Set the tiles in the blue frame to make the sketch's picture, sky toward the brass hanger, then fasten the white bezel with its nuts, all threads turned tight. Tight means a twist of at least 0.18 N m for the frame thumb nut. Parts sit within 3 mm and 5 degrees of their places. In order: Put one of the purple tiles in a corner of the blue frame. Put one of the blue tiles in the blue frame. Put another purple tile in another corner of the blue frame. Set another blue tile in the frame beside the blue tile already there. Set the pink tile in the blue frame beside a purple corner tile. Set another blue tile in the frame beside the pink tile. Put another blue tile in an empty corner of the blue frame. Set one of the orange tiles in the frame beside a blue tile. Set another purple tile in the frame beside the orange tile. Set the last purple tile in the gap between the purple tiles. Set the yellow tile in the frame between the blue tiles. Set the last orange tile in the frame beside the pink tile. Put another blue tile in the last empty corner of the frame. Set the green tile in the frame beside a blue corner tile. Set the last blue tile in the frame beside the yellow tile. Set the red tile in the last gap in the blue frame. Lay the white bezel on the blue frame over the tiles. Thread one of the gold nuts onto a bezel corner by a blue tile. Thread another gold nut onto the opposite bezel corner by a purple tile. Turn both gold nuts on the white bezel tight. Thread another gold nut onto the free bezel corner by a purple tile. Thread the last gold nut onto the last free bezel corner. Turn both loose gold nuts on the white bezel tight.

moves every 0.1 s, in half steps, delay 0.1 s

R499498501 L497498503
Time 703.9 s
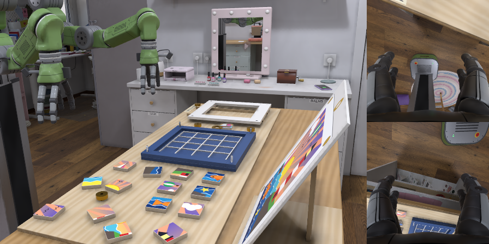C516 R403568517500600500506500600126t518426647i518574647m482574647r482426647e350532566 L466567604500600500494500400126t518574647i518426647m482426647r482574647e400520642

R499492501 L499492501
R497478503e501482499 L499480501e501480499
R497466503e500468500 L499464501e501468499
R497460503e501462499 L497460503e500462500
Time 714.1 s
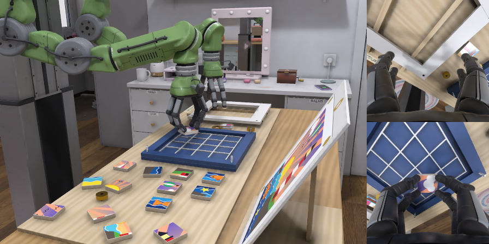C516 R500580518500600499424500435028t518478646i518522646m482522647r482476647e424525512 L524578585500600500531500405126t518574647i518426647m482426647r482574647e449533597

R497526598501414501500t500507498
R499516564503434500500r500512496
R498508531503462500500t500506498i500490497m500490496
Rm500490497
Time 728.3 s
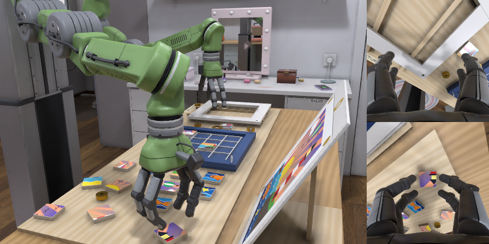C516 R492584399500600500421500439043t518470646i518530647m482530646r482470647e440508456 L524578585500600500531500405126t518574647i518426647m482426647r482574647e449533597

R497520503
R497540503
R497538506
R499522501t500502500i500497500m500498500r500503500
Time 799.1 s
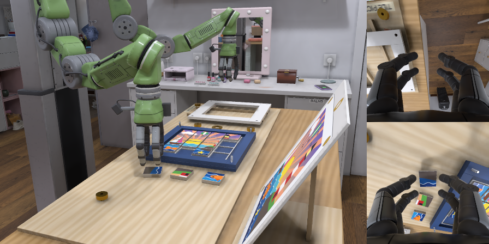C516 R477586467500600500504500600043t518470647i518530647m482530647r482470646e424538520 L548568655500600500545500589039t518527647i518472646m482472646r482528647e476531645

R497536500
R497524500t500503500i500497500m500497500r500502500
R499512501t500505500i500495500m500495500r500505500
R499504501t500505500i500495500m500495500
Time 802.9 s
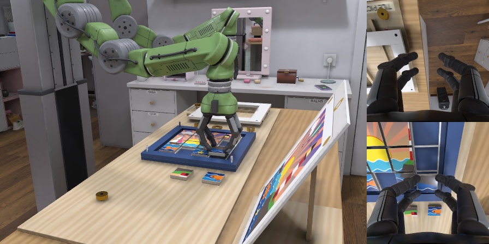C516 R522586485500600500593500464028t518479646i518522646m482522646r482476647e452527519 L548568655500600500545500589039t518527647i518472646m482472646r482528647e476531645

R499512501
R497506500t500507497i500487495m500487495r500515495
R497504500t500500499i500497499m500497499r500505499
R497500500t500495501i500504500m500504500r500498500
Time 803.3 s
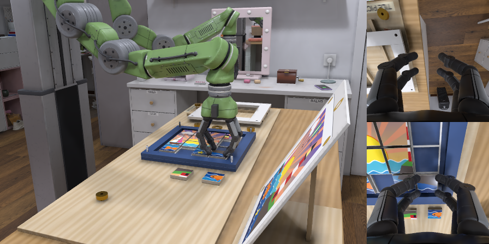C516 R522588485500600500593500464028t518478646i518522646m482522646r482475647e452527519 L548568655500600500545500589039t518527647i518472646m482472646r482528647e476531645

R497496500t500494501i500506500m500506500r500497500
R497486500i500507501m500506501r500496500
R494474497500502500500i500504500
R483468489t500497500i500503500m500503500r500497500
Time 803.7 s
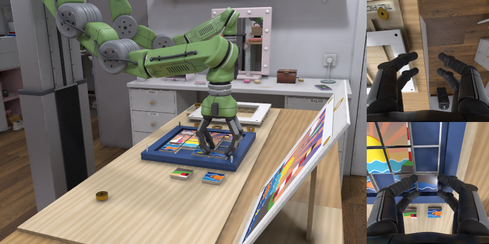C516 R522586485500600500593500463039t518473647i518528646m482528647r482472647e452527519 L548568655500600500545500589039t518527647i518472646m482472646r482528647e476531645

R469468475500502500500i500502500
R443470453500504500500
R420476433500506500500
R410498423
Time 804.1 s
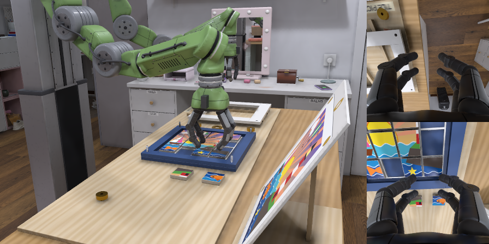C516 R511580476501600499592499461043t518470647i518530646m482529646r482470647e446530516 L548568655500600500545500589039t518527647i518472646m482472646r482528647e476531645

R413518426501504501500
R431522441501504501500
R456516462500504500500
R477508483
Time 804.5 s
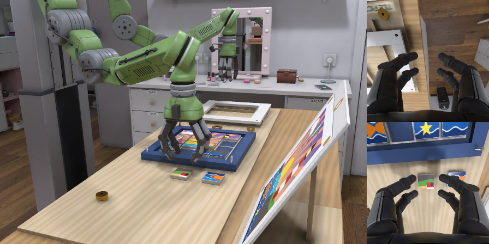C516 R497584463501600500591499458043t518470647i518530646m482530646r482470647e438534512 L548568655500600500545500589039t518527647i518472646m482472646r482528647e476531645

hold
R499498501499500501500
hold
R497502500
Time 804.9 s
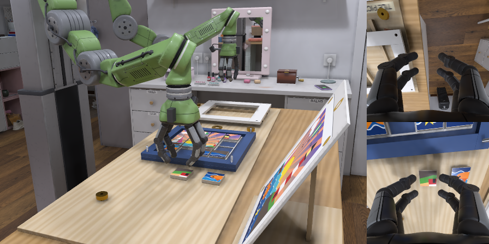C516 R496584463500600500591500458043t518470647i518530646m482530646r482470647e438534512 L548568655500600500545500589039t518527647i518472646m482472646r482528647e476531645

R499520499
R500536500
R500536503
R499526501t500503500i500498500m500498500r500503500
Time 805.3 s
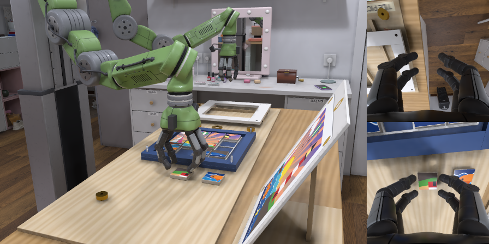C516 R496590463500600500591500458043t518470647i518530646m482530646r482470647e437534512 L548568655500600500545500589039t518527647i518472646m482472646r482528647e476531645

R497512500t500505500i500495500m500495500r500505500
R497504500
Rt500502500i500495500m500495500r500505500
Rt500505499i500494499m500494499r500507499
